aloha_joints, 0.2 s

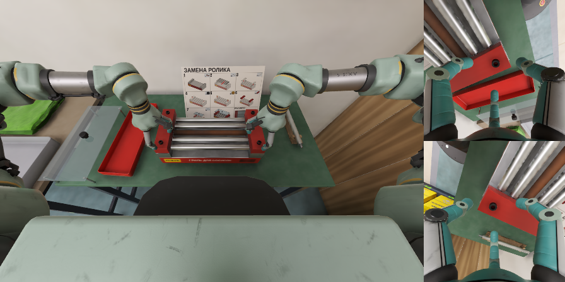R joints 100 45 -109 123 -117 91 -129, 411 -198 198, -1 0 -100, 100 -2 -1, 86, tips 0 -51 147, 44 25 147, -44 25 147. L joints 98 48 -106 122 -120 95 -133, 414 217 198, 0 1 -100, -100 -3 0, 86, tips 0 51 147, 44 -25 146, -44 -25 147. Torso joints 437. Base. Head 0 57. Camera 96 -1 659, 54 0 -84, 0 -100 0
[1.711, 0.838, -1.850, 2.138, -2.087, 1.654, -2.316, 0.60, 0.000, 0.051, 0.147, 0.044, -0.025, 0.146, -0.044, -0.025, 0.147, 1.751, 0.780, -1.901, 2.148, -2.045, 1.592, -2.250, 0.60, 0.000, -0.051, 0.147, 0.044, 0.025, 0.147, -0.044, 0.025, 0.147, 0.437, 0.000, 0.000, 0.000, -0.001, 0.999]

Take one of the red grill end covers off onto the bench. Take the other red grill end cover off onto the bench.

[1.712, 0.826, -1.849, 2.142, -2.083, 1.649, -2.339, 0.61, 0.000, 0.051, 0.147, 0.044, -0.025, 0.146, -0.044, -0.026, 0.147, 1.749, 0.779, -1.901, 2.150, -2.048, 1.589, -2.248, 0.61, 0.000, -0.051, 0.147, 0.045, 0.025, 0.147, -0.045, 0.025, 0.147, 0.437, 0.000, 0.000, 0.000, -0.002, 0.998]
